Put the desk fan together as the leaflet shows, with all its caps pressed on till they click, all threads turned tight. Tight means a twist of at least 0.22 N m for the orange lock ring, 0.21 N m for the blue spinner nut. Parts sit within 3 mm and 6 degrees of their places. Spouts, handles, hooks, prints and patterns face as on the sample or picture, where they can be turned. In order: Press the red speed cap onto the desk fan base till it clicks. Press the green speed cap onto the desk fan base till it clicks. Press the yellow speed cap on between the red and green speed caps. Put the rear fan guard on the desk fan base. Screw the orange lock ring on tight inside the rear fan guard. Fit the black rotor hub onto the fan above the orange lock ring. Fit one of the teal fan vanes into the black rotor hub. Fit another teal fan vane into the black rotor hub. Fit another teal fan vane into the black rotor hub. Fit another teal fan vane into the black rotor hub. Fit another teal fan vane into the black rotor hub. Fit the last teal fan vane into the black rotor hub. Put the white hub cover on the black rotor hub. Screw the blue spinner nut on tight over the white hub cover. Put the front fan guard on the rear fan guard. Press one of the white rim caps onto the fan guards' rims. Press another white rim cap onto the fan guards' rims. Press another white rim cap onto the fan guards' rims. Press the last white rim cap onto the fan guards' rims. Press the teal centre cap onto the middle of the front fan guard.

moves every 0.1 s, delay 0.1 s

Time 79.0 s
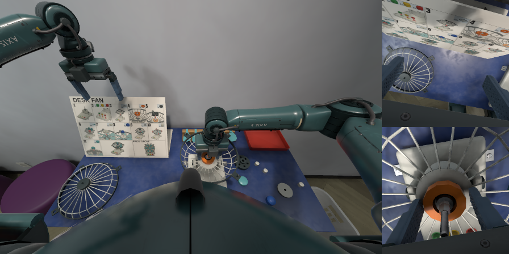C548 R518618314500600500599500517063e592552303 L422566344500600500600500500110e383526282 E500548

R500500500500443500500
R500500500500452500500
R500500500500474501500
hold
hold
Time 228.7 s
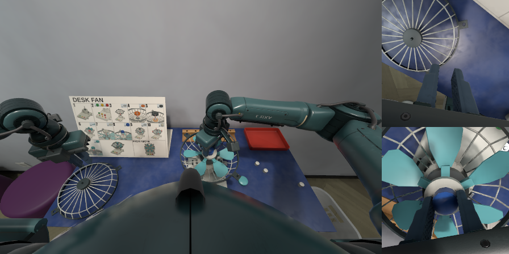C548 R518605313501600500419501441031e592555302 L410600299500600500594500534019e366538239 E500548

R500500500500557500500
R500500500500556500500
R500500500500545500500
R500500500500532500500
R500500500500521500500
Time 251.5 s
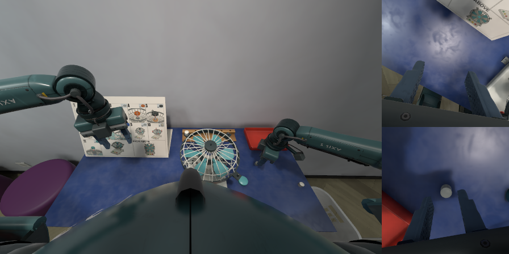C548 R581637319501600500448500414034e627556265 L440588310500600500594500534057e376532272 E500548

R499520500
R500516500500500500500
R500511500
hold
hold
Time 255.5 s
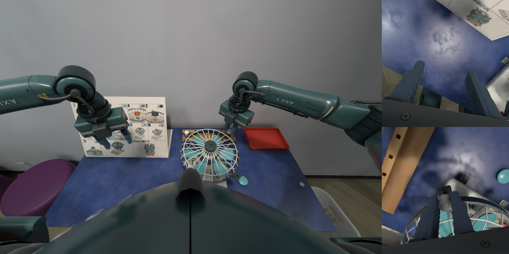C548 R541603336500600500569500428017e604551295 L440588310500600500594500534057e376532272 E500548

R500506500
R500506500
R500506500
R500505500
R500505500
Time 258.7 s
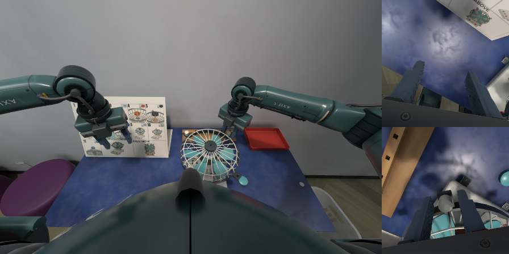C548 R541608336500600500569500428034e604553295 L440588310500600500594500534057e376532272 E500548

hold
R501498499
R501487499
R504476498
R515477492500502500500
R528485485500503500500
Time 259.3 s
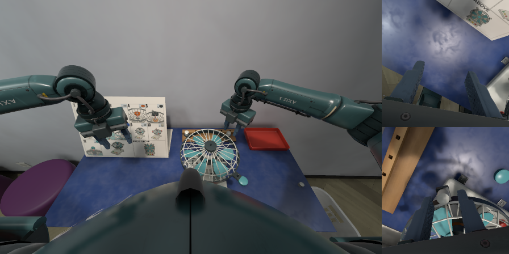C548 R543601335500600500569500428034e605550295 L440588310500600500594500534057e376532272 E500548

R542499478499504500500
R551512473499505500500
R554520471500505500500
R554524471500505500500
R553526471499505500500
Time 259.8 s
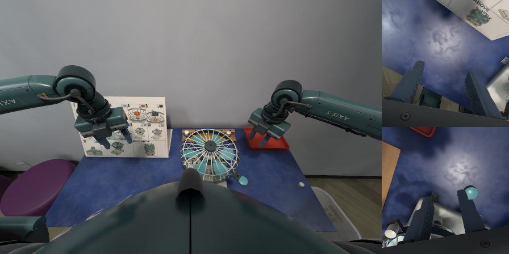C548 R568605322500600500563500422034e623548275 L440588310500600500594500534057e376532272 E500548

R552527472499505500500
R552529473500505500500
R552530472500505500500
R552530473500505500500
R551529474500505500500
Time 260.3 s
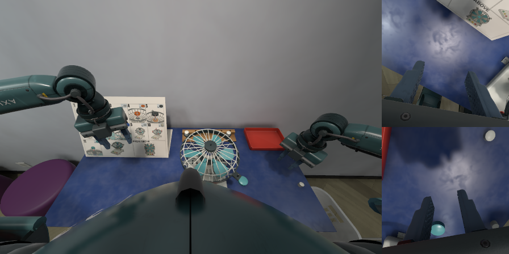C548 R598621306500600500555500416034e634543247 L440588310500600500594500534057e376532272 E500548

R547527476500505500500
R540524478500504500500
R529517484500503500500
R519511490
R510506495
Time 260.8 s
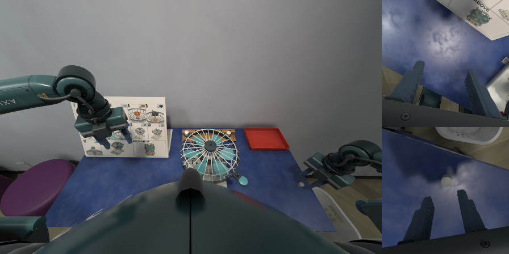C548 R619633295499600500549500413034e635536235 L440588310500600500594500534057e376532272 E500548

hold
hold
hold
R499500501500501500500
R499501501
R500508503
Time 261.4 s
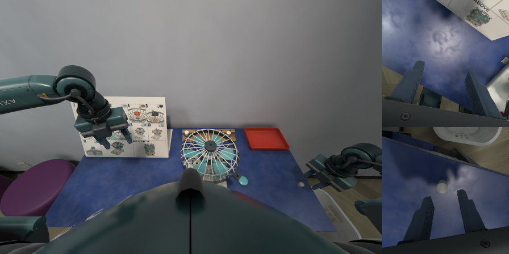C548 R620634294499600500548500412034e635536234 L440588310500600500594500534057e376532272 E500548

R501515504
R501519503
R500520502500500499500
R499518501
R500514501
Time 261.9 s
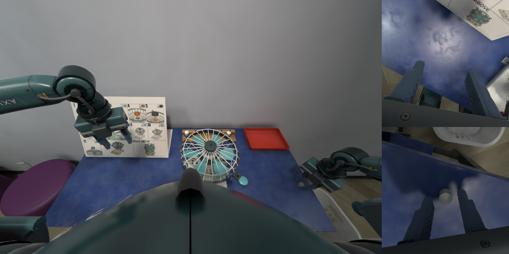C548 R621643295500600499548499412034e635540239 L440588310500600500594500534057e376532272 E500548

R500507500
R500502499
hold
hold
R500500500500500500466
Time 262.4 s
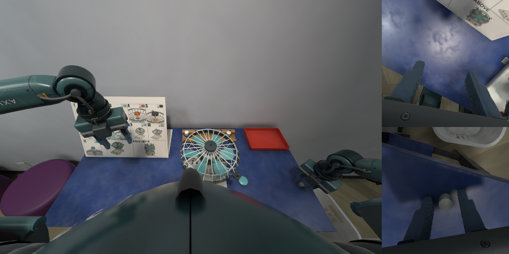C548 R621646295500600500548499412034e635542240 L440588310500600500594500534057e376532272 E500548

hold
hold
hold
hold
hold
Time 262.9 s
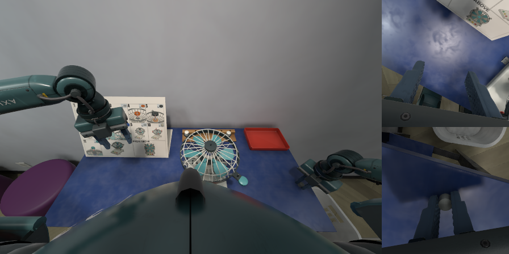C548 R621646295500600500548499412016e635542240 L440588310500600500594500534057e376532272 E500548

R500497500
R499486501
R496472502500502500500
R484459504500510500500
R469453507500518500500
R457456511500526500500
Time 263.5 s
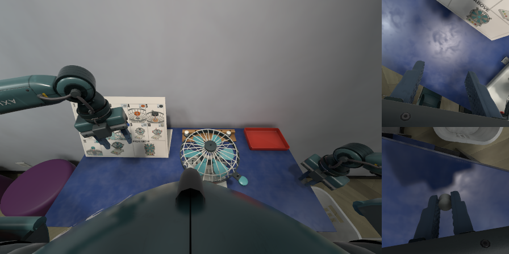C548 R617634296500600500542500409016e635538236 L440588310500600500594500534057e376532272 E500548

R450461513499531500500
R445467514499533500500
R443471515500534500500
R441473515500536500500e493514543
R442476514500536500500
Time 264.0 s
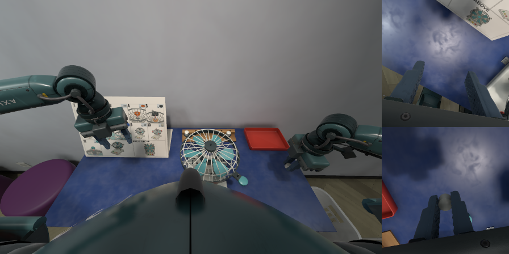C548 R590613303500600500486500401016e635542245 L440588310500600500594500534057e376532272 E500548

R447478514500533500500
R453482511500529501500
R466487509500522500500
R478492506500515500500
R489496503
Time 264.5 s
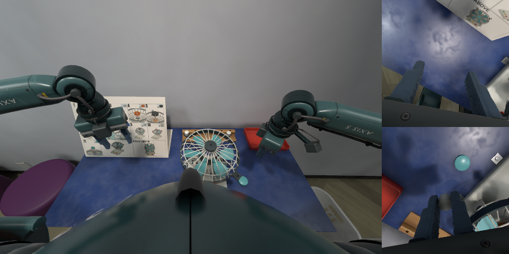C548 R563602310500600500435500424016e626548269 L440588310500600500594500534057e376532272 E500548

R497498501500502500500
R500500500
hold
hold
hold
B496502500
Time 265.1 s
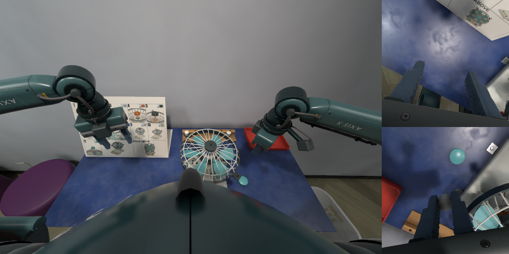C548 R560601311500600500430500429016e625548272 L440588310500600500594500534057e376532272 E500548

B485507500
B471513500
R499498497501500500500 B461518500
B460519500
B468515500
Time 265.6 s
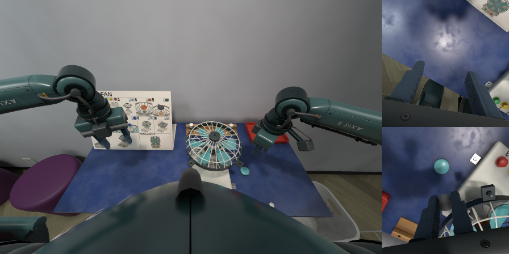C548 R560601311500600500430500429016e626548275 L440588310500600500594500534057e377532275 E500548

B482508500
hold
hold
hold
hold
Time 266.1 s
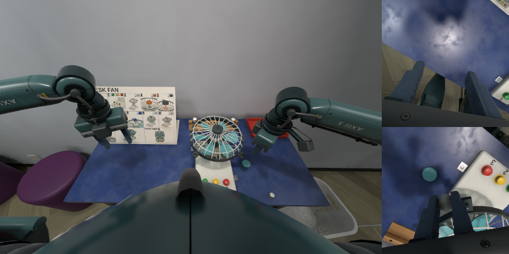C548 R560601310500600500430500429016e625548272 L440588310500600500594500534057e376532271 E500548

hold
hold
hold
R488496500500501500500
R477491500500502500500
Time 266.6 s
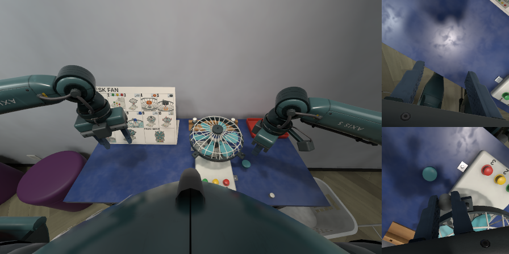C548 R560601311500600500430500429016e625548272 L440588310500600500594500534057e376532272 E500548

R475491500500502500500
R479494501
R488502501499501500500
R497510500
R500510500500500501500
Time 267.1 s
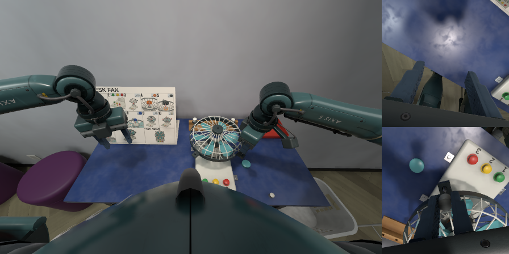C548 R549599311500600499428500431016e618550281 L440588310500600500594500534057e376532272 E500548

hold
hold
hold
R500500500
R501502500
R501503500
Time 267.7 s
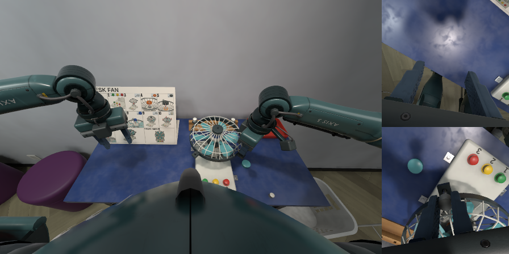C548 R549601311499600500428499431016e618551281 L440588310500600500594500534057e376532272 E500548

R500505500
R500506500
R500506500
R500505499
R500505499
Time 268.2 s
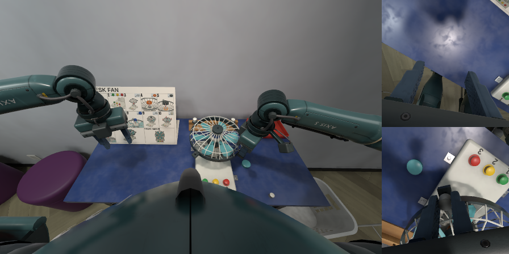C548 R550604311499600500428499431016e619552280 L440588310500600500594500534057e376532272 E500548

R500506500
R500506500
R500505500
R500505500
R500506500
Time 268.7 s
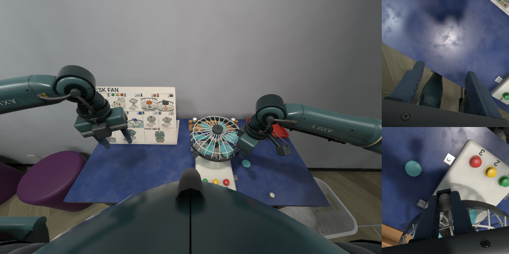C548 R550607311499600500428499431016e619553280 L440588310500600500594500534057e376532272 E500548

R500507500
R500509500
R500512500
R500514500
R500516500
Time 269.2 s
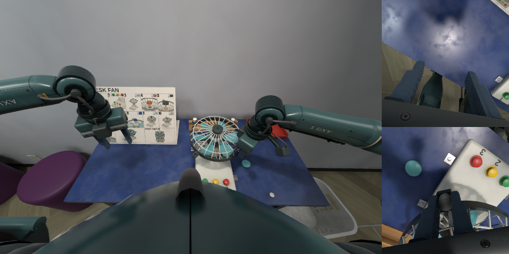C548 R550607311499600500428500431016e619554280 L440588310500600500594500534057e376532272 E500548

R500518500
R500500501499500500500
hold
hold
hold
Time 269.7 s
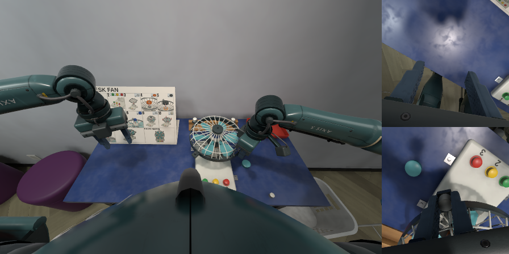C548 R549607311499600500428500430016e618554280 L440588310500600500594500534057e376532272 E500548

hold
hold
R500500500500500500517
hold
hold
hold
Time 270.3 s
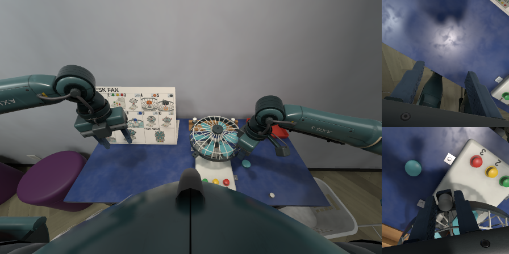C548 R549607311499600500428500430030e618554280 L440588310500600500594500534057e376532272 E500548

hold
hold
R500495500
R501484500
R503477498499499500500
R508479493499497500500
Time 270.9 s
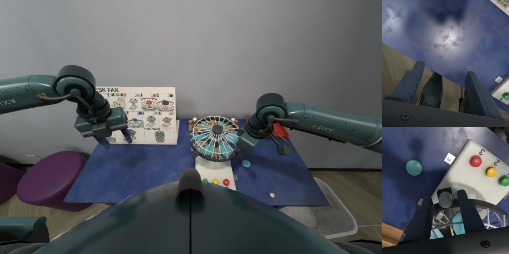C548 R550604311499600500428500431033e619553280 L440588310500600500594500534057e376532272 E500548

R516490487500494500500
R527509479500491500500
R534525474500488500500
R536536472500487500500
R535542473500488500500
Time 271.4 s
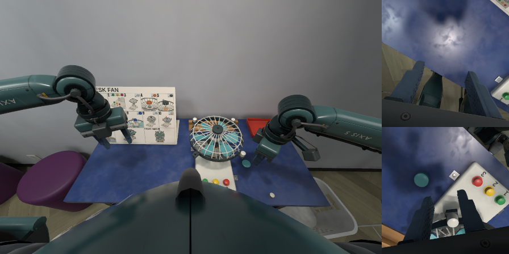C548 R561604302500600500438499421033e627549267 L440588310500600500594500534057e376532272 E500548

R534544473500488500500
R532542475500488500500
R529538479500490500500
R524531483500492500500
R516522488500494499500
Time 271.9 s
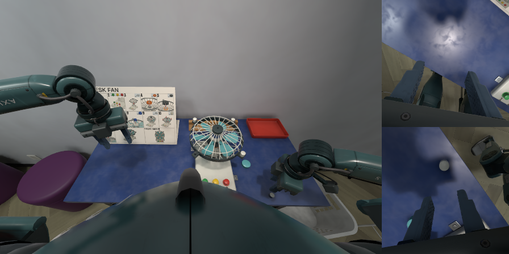C548 R579627288500600500458499409033e634544245 L440588310500600500594500534057e376532272 E500548

R510513493500496499500
R504505497
hold
hold
R499509500
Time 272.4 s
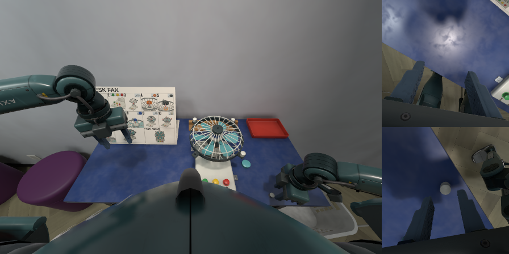C548 R584634285501600500464500407033e635543242 L440588310500600500594500534057e376532272 E500548

R499518500500500501500
R500522500
R500521500
R500518500
R500513500
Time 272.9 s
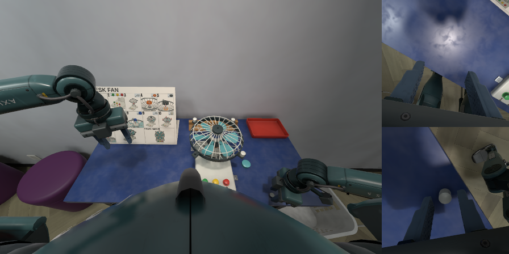C548 R584642285500600499464499407033e634547245 L440588310500600500594500534057e376532272 E500548

R500507500
hold
hold
R500500500500500500466
hold
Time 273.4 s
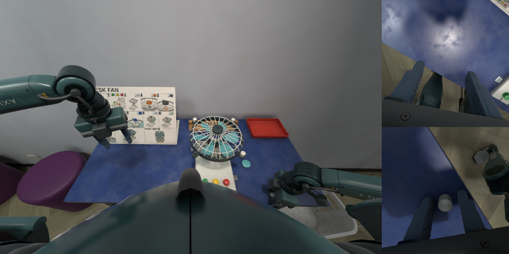C548 R584646285500600500464500407034e634549246 L440588310500600500594500534057e376532272 E500548

hold
hold
hold
hold
R500493501
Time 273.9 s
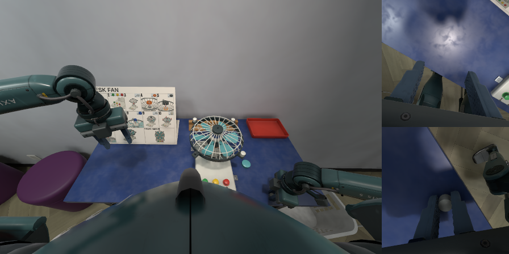C548 R584646284500600500464500407017e634549246 L440588310500600500594500534057e376532272 E500548

R499480501
R494466505500498500500
R486454512500493500500
R478449518500489500500
R471450521500485500500e496502523
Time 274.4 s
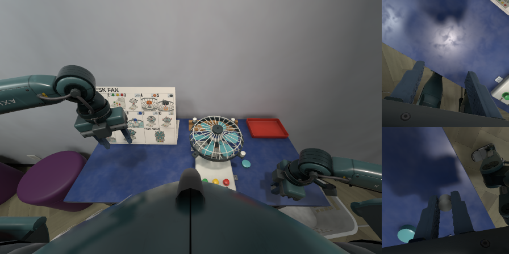C548 R580629288500600500470500405017e634545245 L440588310500600500594500534057e376532272 E500548

R465453522500483500500
R460456520500482500500
R456459517499480500500
R453462516499479500500
R448466515500478500500
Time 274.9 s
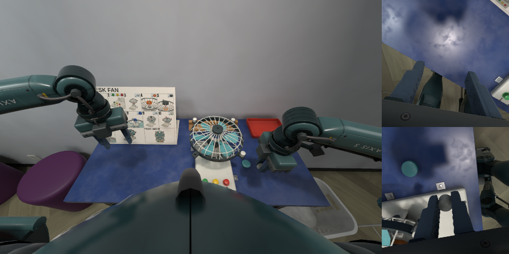C548 R559604299500600500504500400017e628549264 L440588310500600500594500534057e376532272 E500548

R445472514500478500500e458499560
R443479515500478500500
R441486515500477500500
R439494515500477501500
R438500515501478501500
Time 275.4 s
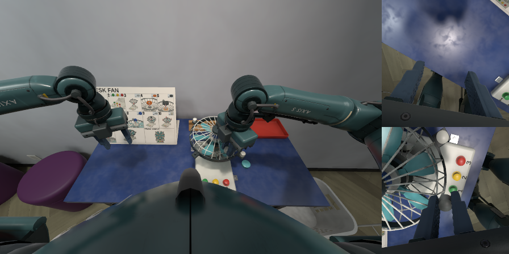C548 R527592307501600499546499411017e604549296 L440589310500600500594500534057e376532272 E500548

R446509513501481501500
R460520509500485501500
R476526506500491501500
R490524503501496501500
R498517501
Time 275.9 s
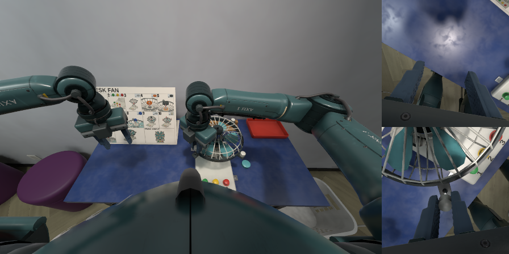C548 R505600312501600499569499427017e580553307 L440589310500600500594500534057e376532272 E500548

hold
R500502500
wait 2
R500500499
R500501498
R500503498
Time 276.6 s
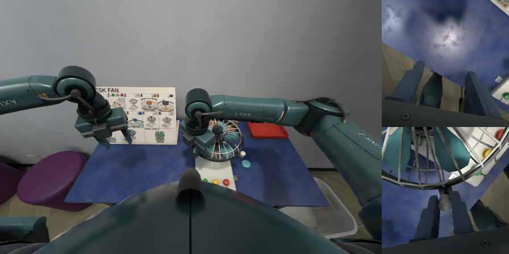C548 R505603312500600500569500428017e579555307 L440589310500600500594500534057e376532272 E500548

R500505499
R500506500
R500506500
R501505500
R501505500
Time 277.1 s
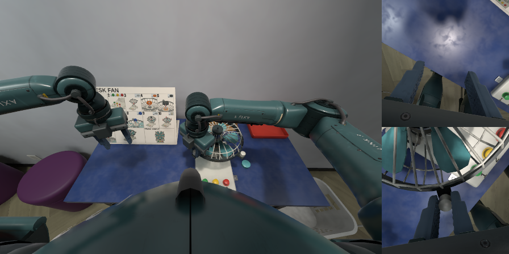C548 R504606311500600500569500427017e579556306 L440589310500600500594500534057e376532272 E500548

R500506500
R500506500
R500507500
R500509500
R500511500
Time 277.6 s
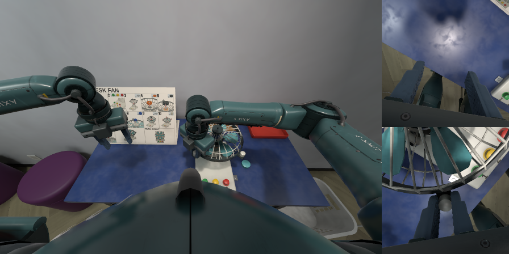C548 R504608312500600500569500427017e580557306 L440588310500600500594500534057e376532272 E500548

R501513500
R501515500
R501518500
R500501501500500500500
R500501501499500500500
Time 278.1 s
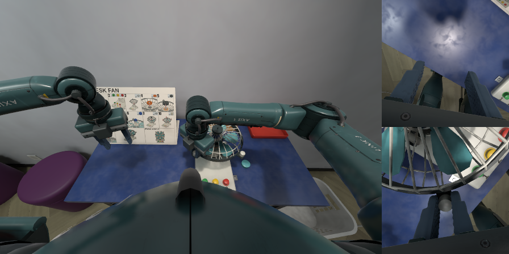C548 R504608312500600501569501427017e580557307 L440589310500600500594500534057e376532273 E500548

hold
hold
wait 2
R500500500
hold
hold
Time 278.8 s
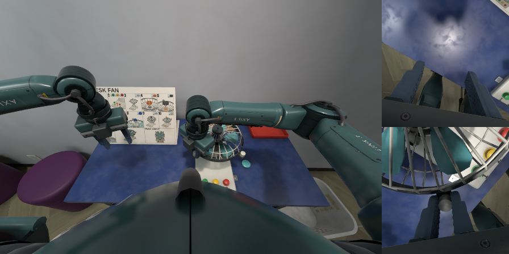C548 R504608311500600500569500428017e580557306 L440588310500600500594500534057e376532272 E500548

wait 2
R500500500500500500539
hold
R501501500
hold
R501501500499500499500
hold
R500501500500500500500
hold
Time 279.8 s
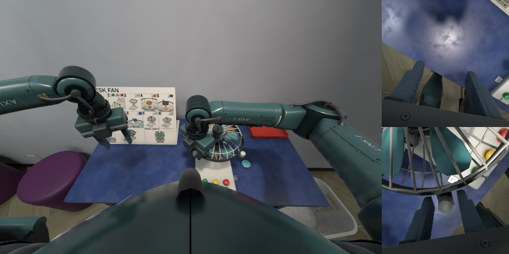C548 R505608311500600499569499428037e580557306 L440588310500600500594500534057e376532272 E500548

hold
hold
hold
hold
R500494500
R501481500
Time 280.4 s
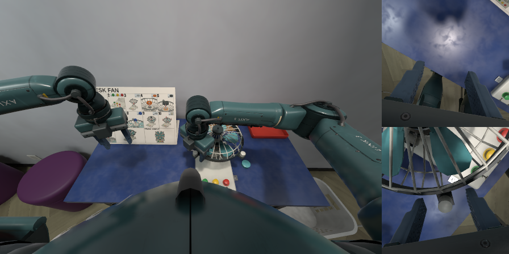C548 R505608311500600500569500427056e580557306 L440588310500600500594500534057e376532272 E500548

R508470498499504501500
R522464494497511503500
R537468491495518506500
R549477490495523507500
R557489490496527507500
